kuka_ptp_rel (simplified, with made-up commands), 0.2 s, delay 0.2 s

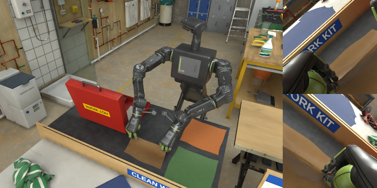R joints 84 13 -101 51 68 -47 45, 693 -78 65, 0 2 -100, 99 11 0, 0, tips 15 38 123, 26 46 124, 2 47 124, -10 43 56, -22 42 51. L joints 87 21 -107 60 74 -40 46, 681 112 72, 0 -10 -100, -99 13 -1, 0, tips 17 -32 123, 24 -45 124, 5 -42 123, -10 -43 56, -22 -42 51. Torso joints 408. Base. Camera 1428 435 996, -70 -45 -56, -54 84 1

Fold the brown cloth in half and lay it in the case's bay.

R: PTP_REL {A1 1.59, A2 0.70, A3 0.48, A4 1.85, A5 0.34, A6 -1.71, A7 0.37}
R: GRIP(0.3)
L: PTP_REL {A1 1.34, A2 0.97, A3 0.92, A4 1.34, A5 0.92, A6 -1.43, A7 -1.01}
